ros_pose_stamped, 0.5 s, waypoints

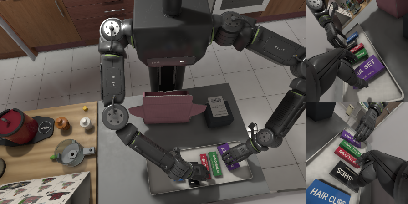R 513 100 56, 0 0 -100, 3 100 0, 56, tips 13 5 105, 18 74 106, 3 74 105, -10 75 102, -23 76 91. L 440 275 56, 0 0 -100, -32 95 0, 68, tips 13 1 104, 18 -79 106, 3 -80 105, -10 -80 102, -24 -81 89. Base. Camera 639 -50 982, -47 -4 -88, 2 100 -5
right_pose: {position: {x: 0.5130, y: 0.0998, z: 0.0561}, orientation: {x: 0.013, y: 1.000, z: -0.001, w: 0.001}}
right_gripper: {position: 0.0564}
right_thumb: {thumb_x: 0.0128, thumb_y: 0.0050, thumb_z: 0.1047}
right_index: {index_x: 0.0177, index_y: 0.0738, index_z: 0.1055}
right_middle: {middle_x: 0.0034, middle_y: 0.0741, middle_z: 0.1053}
right_ring: {ring_x: -0.0105, ring_y: 0.0750, ring_z: 0.1022}
right_little: {little_x: -0.0234, little_y: 0.0763, little_z: 0.0911}
left_pose: {position: {x: 0.4404, y: 0.2746, z: 0.0558}, orientation: {x: 0.161, y: -0.987, z: 0.001, w: 0.000}}
left_gripper: {position: 0.0677}
left_thumb: {thumb_x: 0.0128, thumb_y: 0.0009, thumb_z: 0.1043}
left_index: {index_x: 0.0176, index_y: -0.0795, index_z: 0.1055}
left_middle: {middle_x: 0.0035, middle_y: -0.0795, middle_z: 0.1052}
left_ring: {ring_x: -0.0104, ring_y: -0.0801, ring_z: 0.1021}
left_little: {little_x: -0.0237, little_y: -0.0812, little_z: 0.0893}
base: {forward: 0.0000, left: 0.0000, turn_left: 0.000}

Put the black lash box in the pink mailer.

right_pose: {position: {x: 0.5121, y: 0.0962, z: 0.0190}, orientation: {x: 0.013, y: 1.000, z: -0.002, w: 0.001}}
right_gripper: {position: 0.0566}
right_thumb: {thumb_x: 0.0129, thumb_y: 0.0048, thumb_z: 0.1047}
right_index: {index_x: 0.0176, index_y: 0.0740, index_z: 0.1055}
right_middle: {middle_x: 0.0034, middle_y: 0.0743, middle_z: 0.1053}
right_ring: {ring_x: -0.0105, ring_y: 0.0749, ring_z: 0.1022}
left_pose: {position: {x: 0.4380, y: 0.2708, z: 0.0188}, orientation: {x: 0.165, y: -0.986, z: 0.001, w: 0.002}}
left_gripper: {position: 0.0678}
left_thumb: {thumb_x: 0.0129, thumb_y: 0.0012, thumb_z: 0.1042}
left_index: {index_x: 0.0176, index_y: -0.0796, index_z: 0.1055}
left_middle: {middle_x: 0.0034, middle_y: -0.0802, middle_z: 0.1052}
left_ring: {ring_x: -0.0104, ring_y: -0.0799, ring_z: 0.1021}
